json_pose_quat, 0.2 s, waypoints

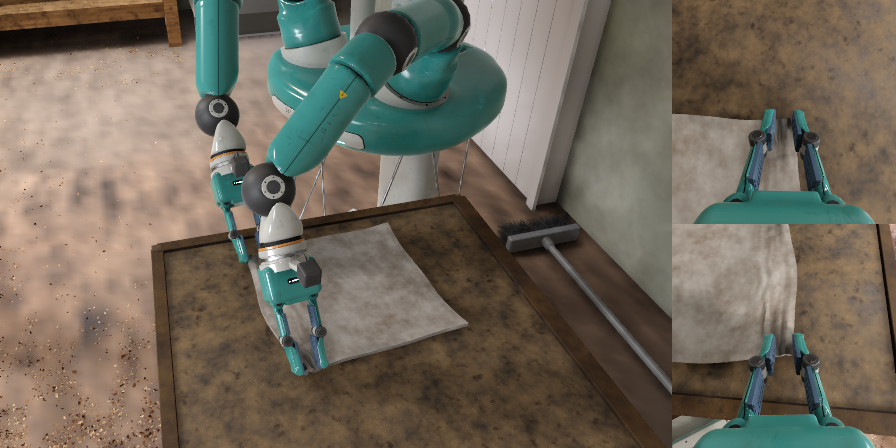R 591 243 746, 29 66 -69, 91 -41 0, 21. L 687 465 745, 25 57 -78, 91 -41 0, 21. Camera 1097 881 1421, -59 -53 -61, -68 73 2
{"right": {"position": [0.591, 0.243, 0.746], "rotation": [0.214, -0.771, -0.502, -0.330], "gripper": 0.021}, "left": {"position": [0.687, 0.465, 0.745], "rotation": [0.180, -0.792, -0.514, -0.277], "gripper": 0.021}}

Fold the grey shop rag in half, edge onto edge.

{"right": {"position": [0.584, 0.245, 0.742], "rotation": [0.210, -0.771, -0.504, -0.328], "gripper": 0.011}, "left": {"position": [0.681, 0.468, 0.742], "rotation": [0.177, -0.794, -0.515, -0.272], "gripper": 0.011}}
